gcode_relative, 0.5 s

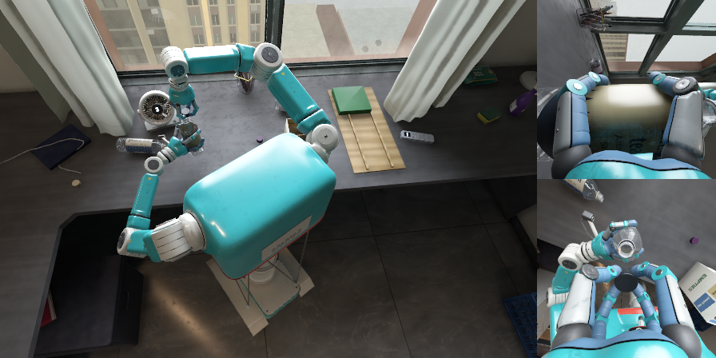R 435 25 1108, 4 3 -100, -78 -62 -5, 24, tips 0 -19 122, 18 0 122, 0 18 122, -19 0 122. L 466 0 947, 21 -97 8, 69 21 69, 75, tips 0 46 122, 40 0 123, 0 -42 123, -43 0 123. Base. Camera -315 260 1930, 38 -33 -87, -60 -80 4

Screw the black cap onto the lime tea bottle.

T1 G91 G1 X19.3 Y-2.9 Z-30.5 A4.9 B-4.4 C-0.1 S8.6
T2 G91 G1 X0.0 Y0.0 Z0.0 A0.0 B0.0 C0.0 S59.8
T2 M100 (middle) -0.5 -0.4 0.9
